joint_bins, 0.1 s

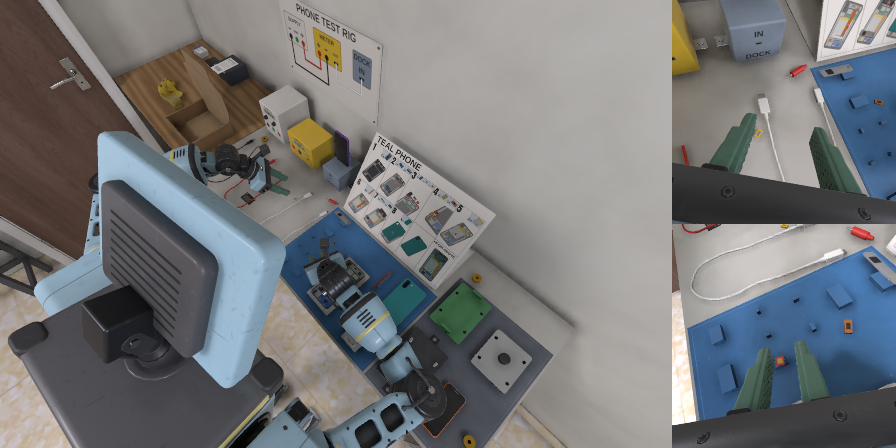R joints 77 25 -76 109 -130 51 15, 463 71 46, 30 69 -66, 92 -40 1, 23. L joints 98 67 -82 102 -90 45 -7, 576 306 118, 51 -44 -74, -64 -77 1, 54. Torso joints 460. Base. Camera 191 -296 945, 38 37 -85, 64 -77 -5

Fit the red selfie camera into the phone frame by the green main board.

128 128 128 128 128 128 128 53 128 128 128 128 128 128 128 126 128 128 128 128
